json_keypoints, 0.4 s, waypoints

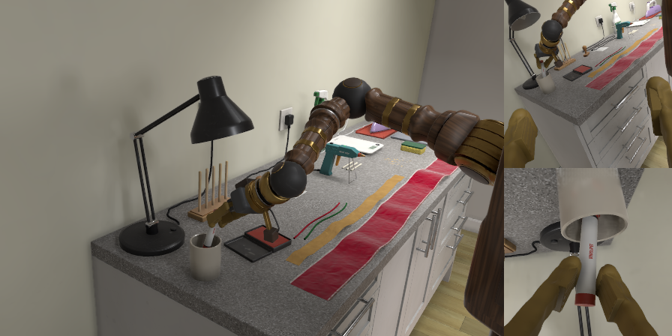R 473 -539 140, 45 -62 -64, 89 32 32, 15. L 397 74 241, -27 -96 -7, -96 27 -3, 100. Camera 815 308 602, -42 -84 -35, -90 43 5
{"right": {"points": [419.3, -463.7, 217.2, 457.1, -544.2, 134.8, 488.6, -533.1, 145.9]}, "left": {"points": [429.7, 189.2, 248.8, 339.7, 90.1, 239.1, 455.1, 57.6, 242.4]}}

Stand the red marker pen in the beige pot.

{"right": {"points": [422.5, -463.9, 197.0, 443.9, -550.0, 108.9, 507.0, -528.3, 131.1]}, "left": {"points": [430.5, 189.1, 248.6, 340.5, 90.1, 238.8, 456.0, 57.6, 242.2]}}
